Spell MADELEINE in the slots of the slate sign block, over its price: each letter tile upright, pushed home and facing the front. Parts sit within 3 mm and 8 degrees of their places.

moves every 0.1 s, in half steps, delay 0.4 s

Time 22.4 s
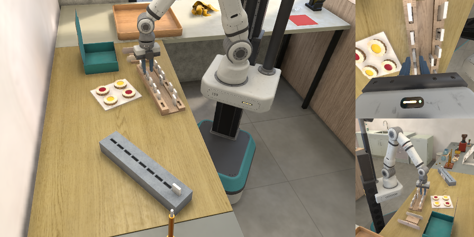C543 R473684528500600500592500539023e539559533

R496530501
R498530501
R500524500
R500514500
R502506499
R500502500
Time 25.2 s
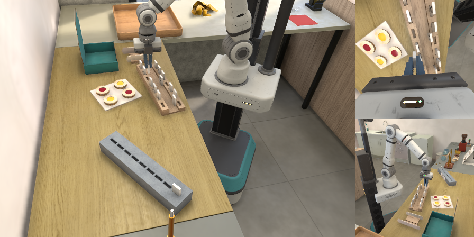C543 R476669510500600501599500514007e549556529

R526502360498582501500
R526502360500582500500
R526504360500582500500
R526504360498580501500
R526504360498580501500
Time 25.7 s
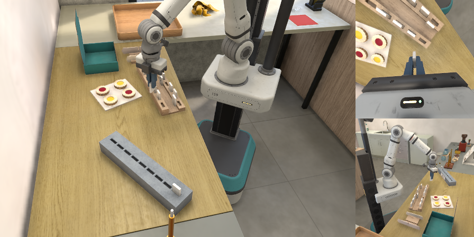C543 R483669475500600501584501447007e547558517

R526502360498582501500
R525504358498582501500
R525504358498582501500
R526504360498582501500
R526502362500578500500
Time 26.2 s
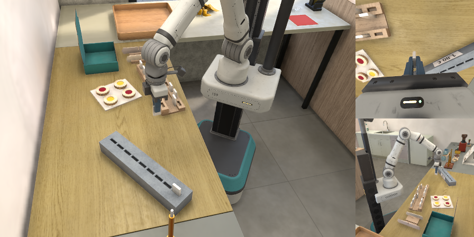C543 R490669439500600501529501404007e543565500

R525502364500572500500
R522506376498554501500
R519508393499536503500
R514510418498520501500
R511512440498510501500
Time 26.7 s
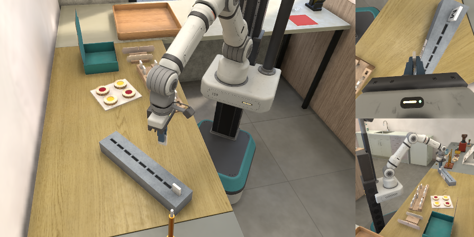C543 R496670403500600501458501409007e541578478

R504516465
R503514484
R501512496
R500508500
hold
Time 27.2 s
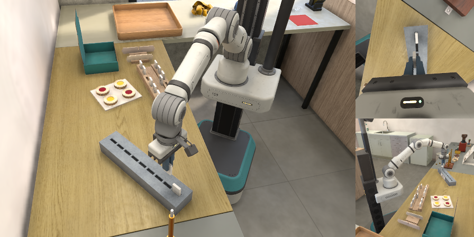C543 R501672378500600500433500426007e540596461

hold
hold
R498508501
R498518501
R498530501
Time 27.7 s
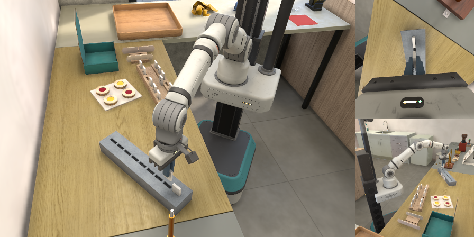C543 R501674376500600500433500426007e540598459

R498532501
R499532503
R501528502
R500524500
R500520500
R500518500
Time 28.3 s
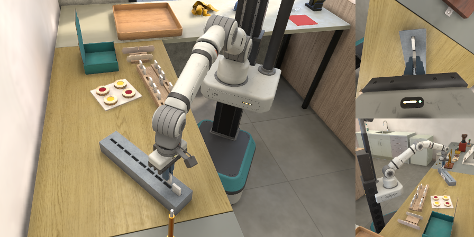C543 R501680376500600500433500426007e539600459

R500516500
R500520500
R500522500
R500524500
R500526500
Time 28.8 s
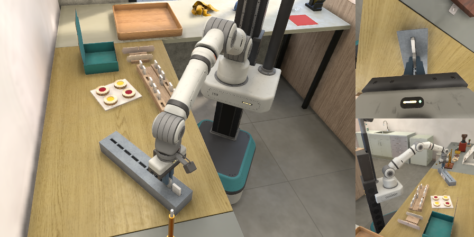C543 R501685376500600500433500426007e539601458

R500526500
R500526500
hold
hold
R500516500
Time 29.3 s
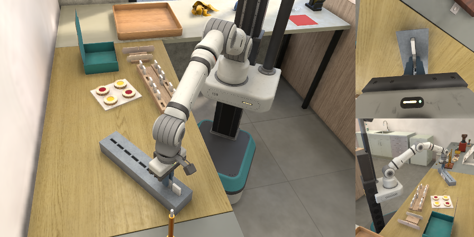C543 R501687376500600499433499426007e538602457

R500506500
R500500500
R500496500
hold
hold
R500496500500500500516
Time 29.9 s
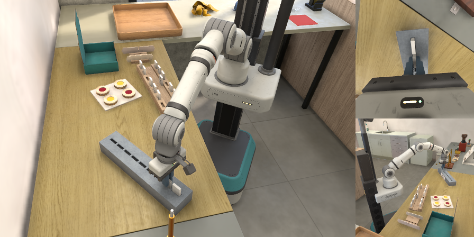C543 R501687376500600499433500426007e538602458

hold
hold
hold
hold
hold
hold
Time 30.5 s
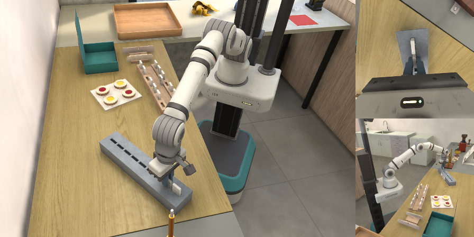C543 R501687376500600500433500426014e538602457

hold
R500486500
R499470503
R499450511
R498440526
R496448560500502500500
R493464592500504500500
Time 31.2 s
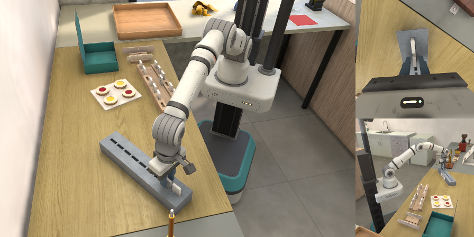C543 R501685376500600500433500426023e538602458

R491484620500508500500
R490496631500510500500
R488502636502512499500
R490502635502512499500
R490504635502512499500
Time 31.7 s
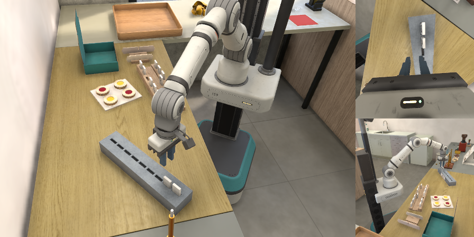C543 R500674390500600499431500427023e540588467

R490504635502512499500
R490504635502512499500
R490502635500512500500
R490502635500512500500
R490502635502514499500
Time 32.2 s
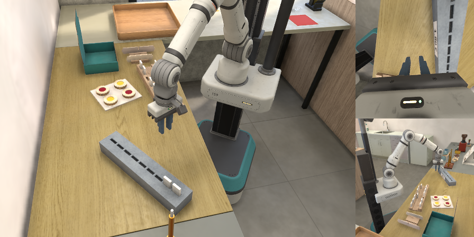C543 R497674425500600500424500435023e543570489

R490504635502514499500
R489504633503512501500
R487502634503512501500
R487502634502512499500
R487502634502512499500
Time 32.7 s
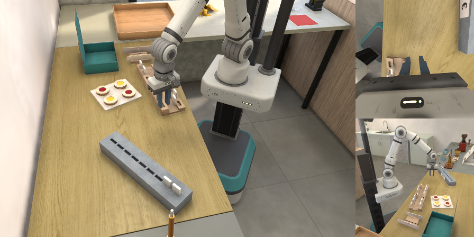C543 R495675460500600499417500444023e548560509

R489504633502512499500
R489504631502510499500
R489504627500510500500
R489508612
R491514593503504501500
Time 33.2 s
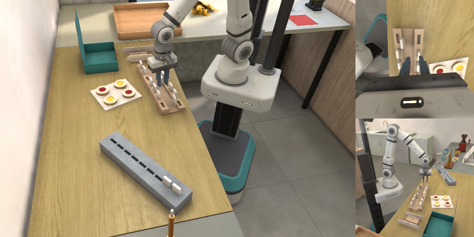C543 R492676495500600500412500453023e554555524

R491524566
R492530542
R496528520
R498520507
R498512501
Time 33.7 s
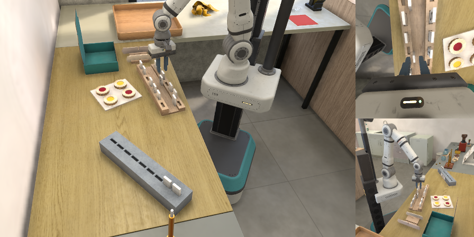C543 R490679523500600499409500459023e556554533

R498506501
hold
R500500500
hold
hold
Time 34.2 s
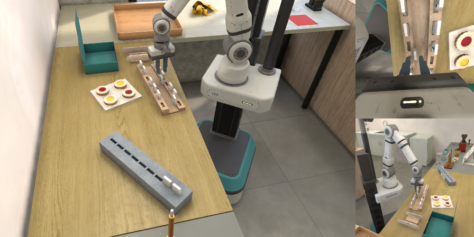C543 R489684527500600500409500459023e551555533

R500514500
R498528501
R497542499499500498500
R497544499
R500536500
R500522500
hold
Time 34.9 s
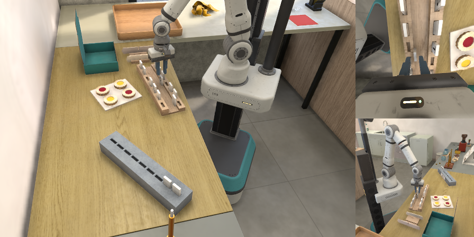C543 R489687527500600500409500459023e548556533

hold
hold
R500500500500500500477
hold
hold
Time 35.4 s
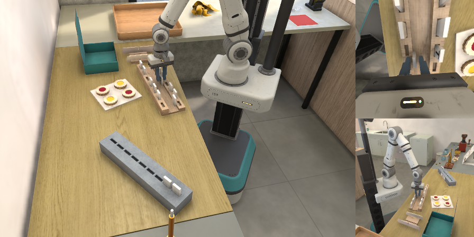C543 R489695527501600500409500459023e540559532

hold
hold
hold
hold
hold
R500484500
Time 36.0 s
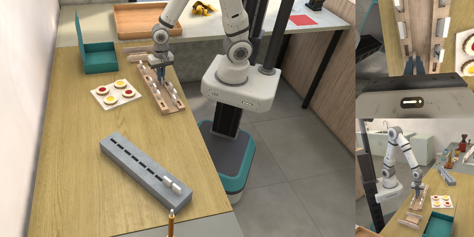C543 R489695527500600500409500459007e540559532

R500466500
R500438500
R501418497500498500500
R501404483500492500500
R502410460500482500500
R501434422500460500500
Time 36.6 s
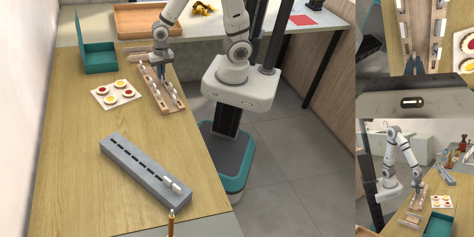C543 R489690527501600500409500459007e543557533

R504464392499436498500
R504486373499412498500
R505498369497398499500
R505504367497394499500
R505504367497392499500
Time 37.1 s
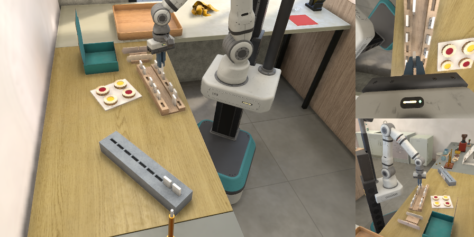C543 R489670516500600500419500441007e560553533

R505504367497392499500
R505504367497392499500
R504504365497392499500
R504504365497390499500
R504504365497390499500
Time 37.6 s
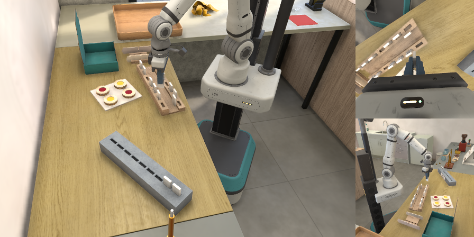C543 R491669482500600501496501400007e555555524

R505504367497392499500
R504504365497392499500
R505504367497392499500
R505504367497392499500
R503502367498394501500
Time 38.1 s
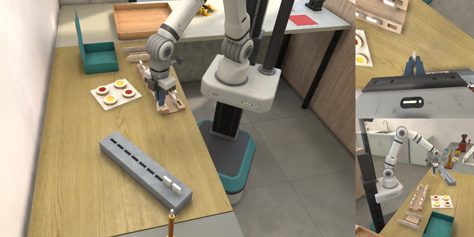C543 R492669448500600501580500439007e547561507

R503502367498396501500
R503502369497402499500
R504504379499422498500
R505506394498448501500
R504510417498472501500
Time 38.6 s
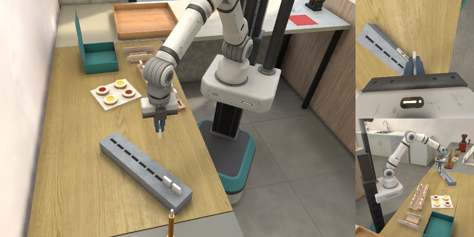C543 R493670413500600501595500530007e541572486

R502512439498486501500
R499516465
R501516483
R499510496
R500506500
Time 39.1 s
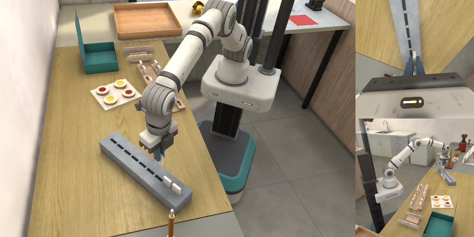C543 R494671386500600501568499573007e537590467

hold
hold
hold
R498508501
R498518501
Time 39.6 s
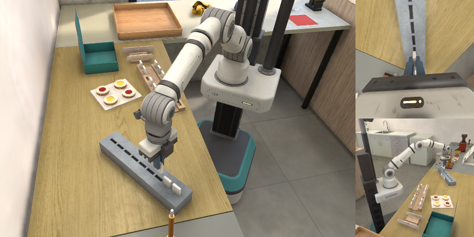C543 R494674383500600500567500574007e536595463

R500530500
R500532500
R500530500
R500528500
R500524500
R500520500
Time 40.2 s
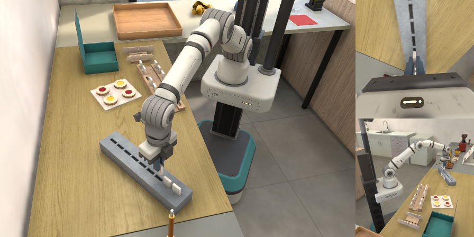C543 R494678383500600500567500574007e536596463

R500516500
R500516500
R500522500
R500526500
R500520500
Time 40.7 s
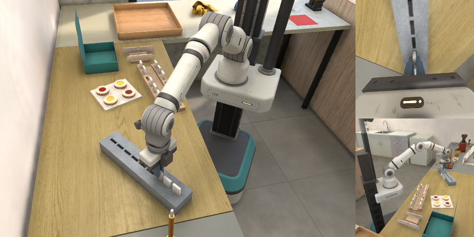C543 R494684383500600500567500574007e535598461

R500522500
R500524500
R500526500
R500528500
hold
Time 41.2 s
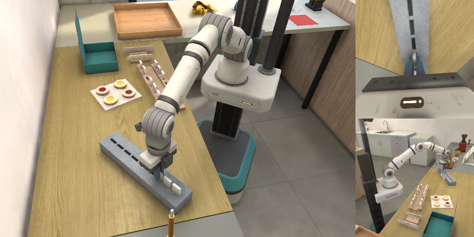C543 R494687383500600500567500574007e535599461

hold
R500516500
R500506500
R500500500
R500496500
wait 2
R500496500500502500516
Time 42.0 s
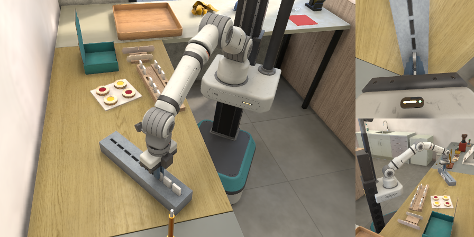C543 R494687383500600500567500574007e535599461

hold
R500496500500500500500
hold
hold
hold
hold
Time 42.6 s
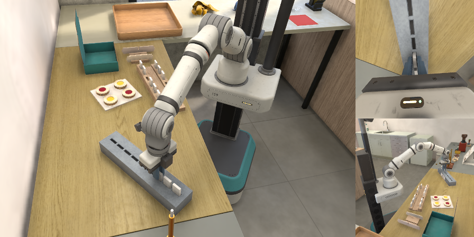C543 R494686383500600500568500574017e535599461

hold
R501486502
R501470502
R499450511
R498442526
R494450561500504500500
R491468593500508500500
R489486619500510500500
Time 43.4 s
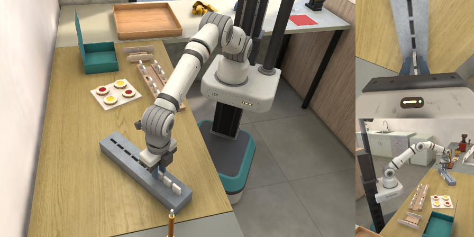C543 R494684383500600500567500574023e536598462

R488498629500514500500
R488502636500516500500
R488502636502516499500
R487502634502516499500
R487504634502516499500
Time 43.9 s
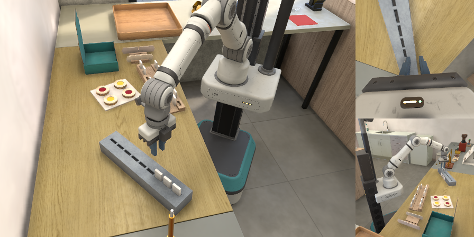C543 R492674400500600500571500571023e538582475

R487504634500516500500
R489504633500516500500
R487504634502516499500
R487504634502516499500
R487504634503516501500
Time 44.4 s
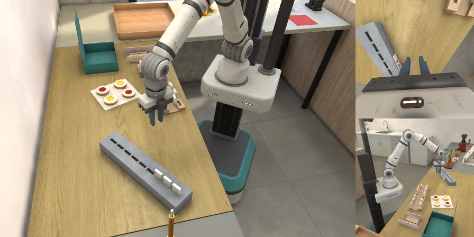C543 R489674435500600500580500560023e541567496

R487502634503516501500
R486502630502514499500
R486504624500514500500
R490510608500510500500
R491518591
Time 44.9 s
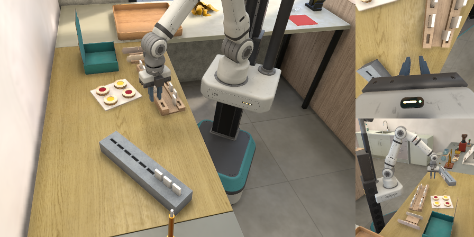C543 R486676470500600499588500548023e545559514

R492526563502502499500
R494530540
R497526518
R498520507
R500512500
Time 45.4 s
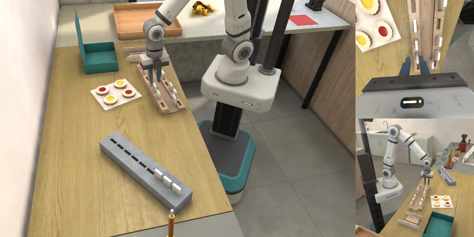C543 R484678499500600499592501539023e548557525

R500506500
hold
hold
hold
R499510498
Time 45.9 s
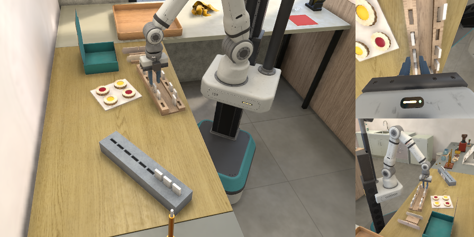C543 R483684505500600500592500538023e544558525

R499520498501500502500
R499530498
R499530498
R500524500
R500514500
hold
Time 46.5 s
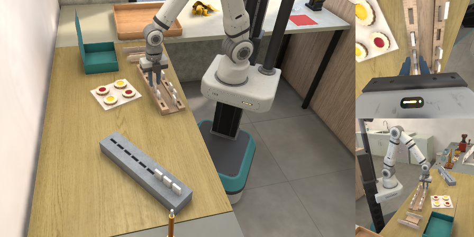C543 R483686505500600500592500538023e542558525

R500502500
R500500500500500500477
hold
hold
hold
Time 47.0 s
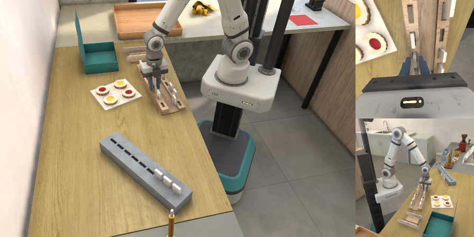C543 R483691504499600500592501538023e539560523

hold
R500500500
hold
hold
R500486500
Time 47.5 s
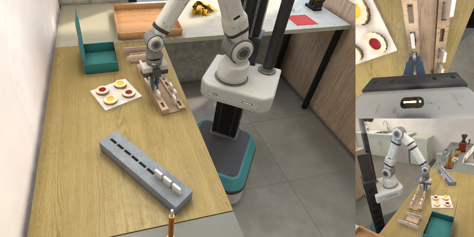C543 R483691504499600500592501538007e539560523

R500470500
R500444500
R500424494
R501416477500510500500
R502422451502524499500
R502446418502550499500
R503472390500574500500
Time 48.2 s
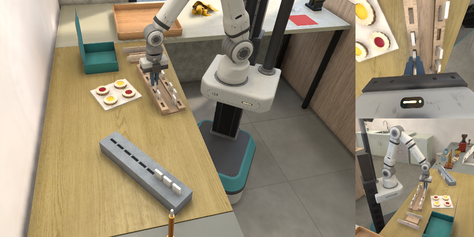C543 R483683504499600500592501538007e543558525

R504492373500592500500
R505500367500600500500
R506502364498602501500
R506502364498604501500
R504502365498604501500
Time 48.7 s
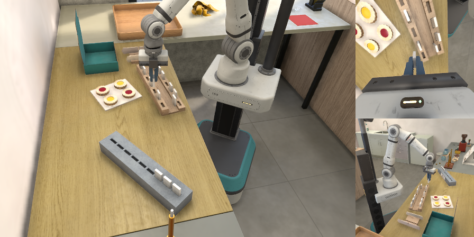C543 R483669485499600501600501498007e551556523

R504504365498604501500
R504504365498602501500
R504504365498602501500
R504504365498604501500
R505504367499604503500
